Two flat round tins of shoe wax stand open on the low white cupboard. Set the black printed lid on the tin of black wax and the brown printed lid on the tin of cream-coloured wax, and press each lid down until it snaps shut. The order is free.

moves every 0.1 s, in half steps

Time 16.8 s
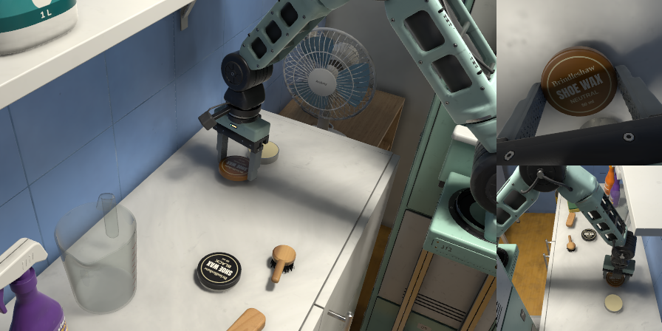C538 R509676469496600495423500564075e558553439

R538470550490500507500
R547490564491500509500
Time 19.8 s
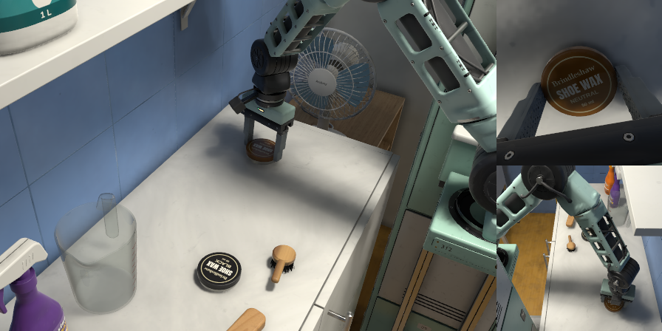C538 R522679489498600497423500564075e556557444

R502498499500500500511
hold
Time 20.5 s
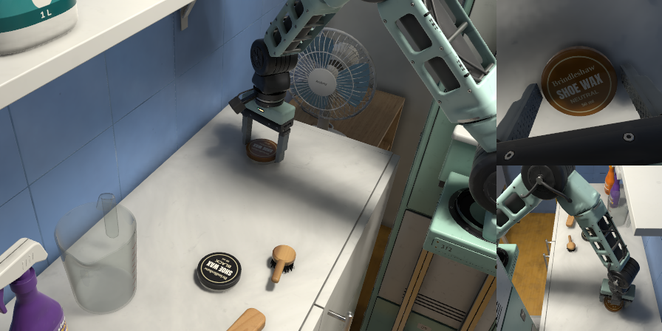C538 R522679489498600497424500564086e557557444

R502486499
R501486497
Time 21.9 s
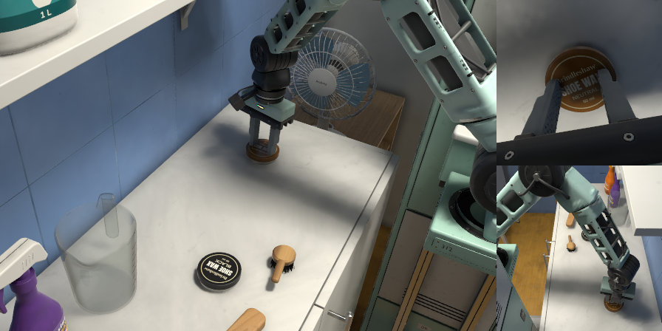C538 R522677488498600498423500564041e557555443

R505522496
R505526496
R506532495
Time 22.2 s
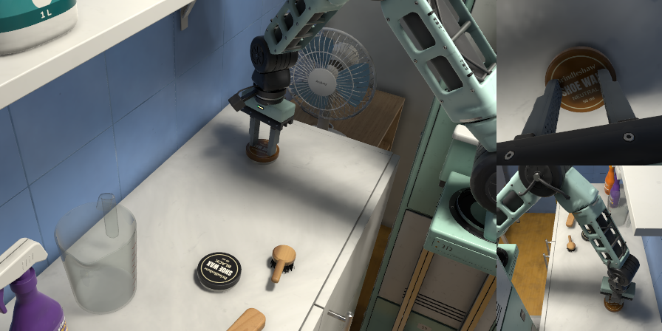C538 R522677488498600498423500564041e557556443

R506536495
R500500500500500500500
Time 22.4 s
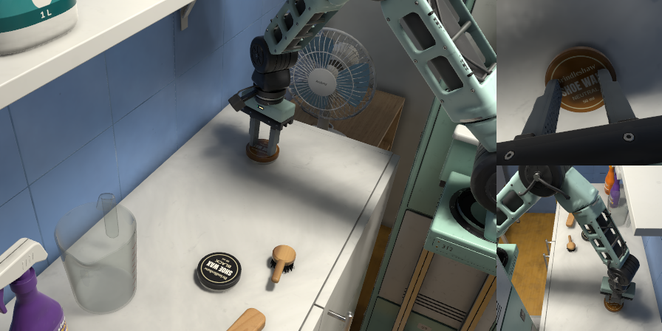C538 R522677488498600498423500564041e557556443

R502500499
hold
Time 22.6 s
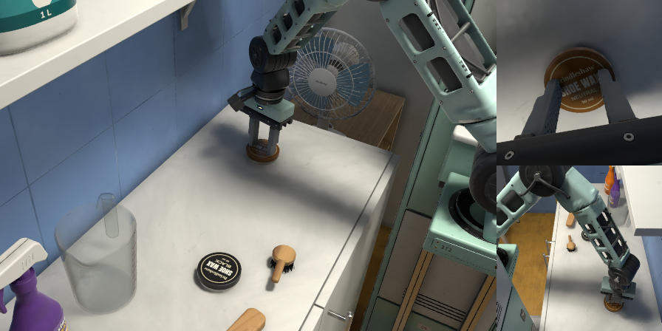C538 R522677488498600498423500564041e557556442

hold
hold
hold
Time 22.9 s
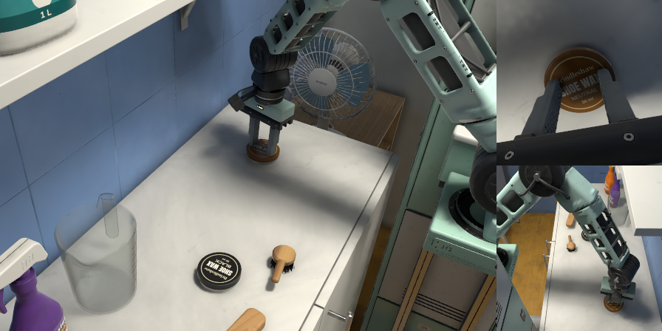C538 R522677488498600498423500564041e557556443

R505482497498500501500
R510464493498500501540
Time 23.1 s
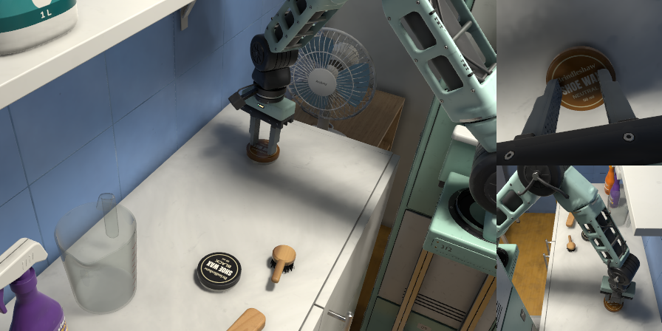C538 R522675488498600497423500564041e558555442

R524450481500500500540
R541448466500500500540
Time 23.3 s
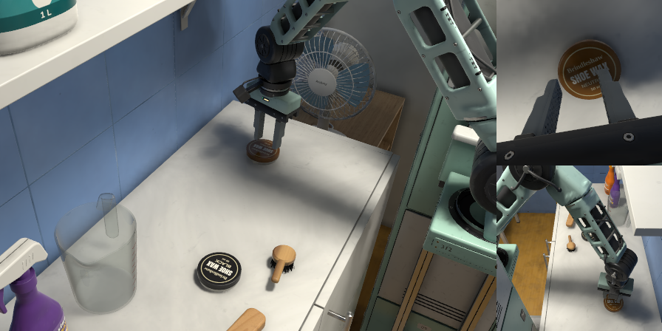C538 R525670486498600498423500564041e561551440

R554454456500500500540
R559464453500500500540
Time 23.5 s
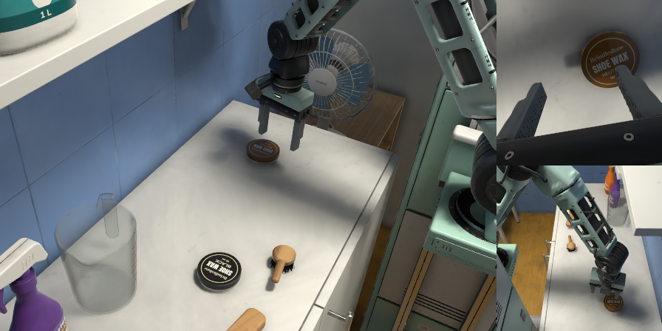C538 R531665481498600498424500564081e567546436

R552474461500500500524
R537482471
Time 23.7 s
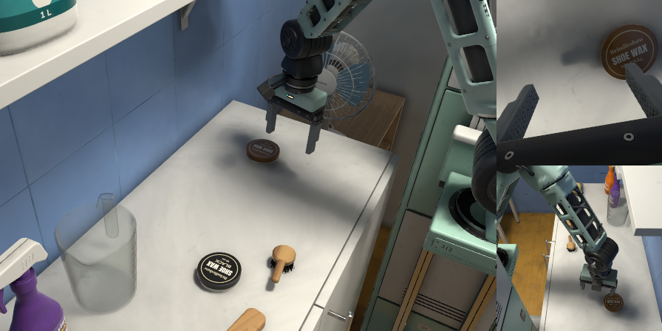C538 R536663477497600498424500564100e572542433

R521490483
hold
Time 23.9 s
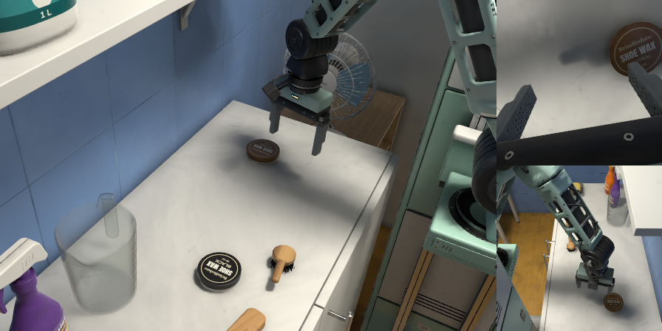C538 R538662475498600498424500564100e574540432

hold
hold
hold
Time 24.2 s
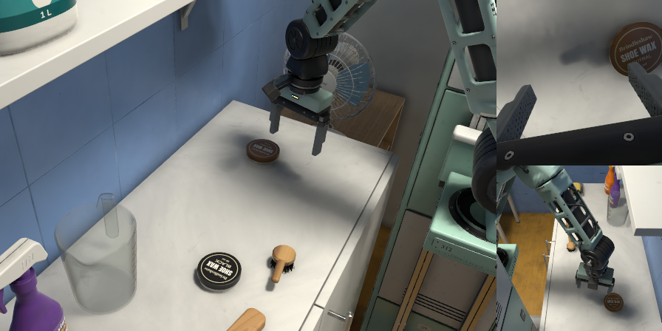C538 R538662475498600498424500564100e575540432

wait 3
R503498501
hold
hold
R501498502
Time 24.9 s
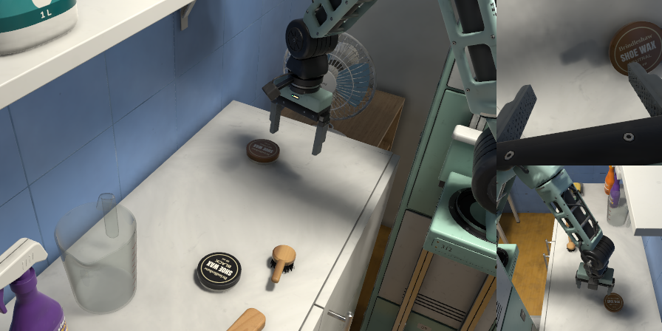C538 R538662476498600498424500564100e574540432

hold
hold
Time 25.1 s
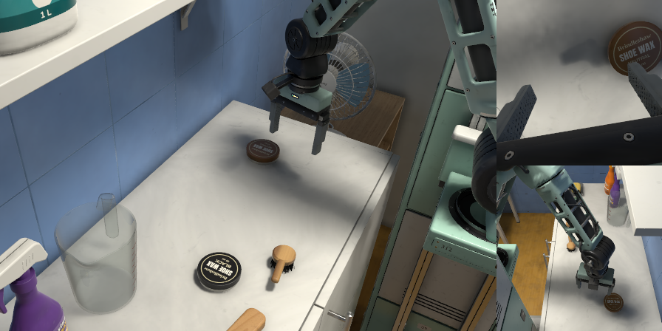C538 R538662476498600498424500564100e574540432

hold
hold
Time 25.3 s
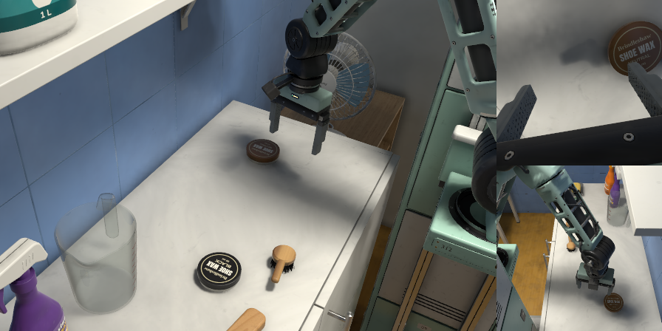C538 R538662476498600498424500564100e574540432

hold
hold
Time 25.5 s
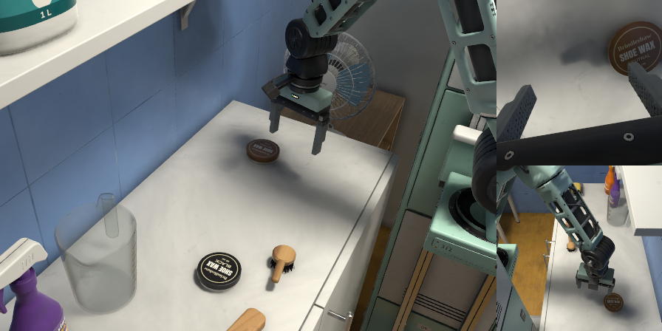C538 R538662476498600498424500564100e574540432

hold
hold
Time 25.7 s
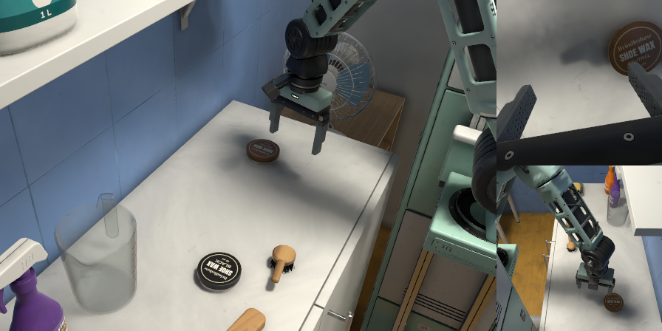C538 R538662476498600498424500564100e574540432

done
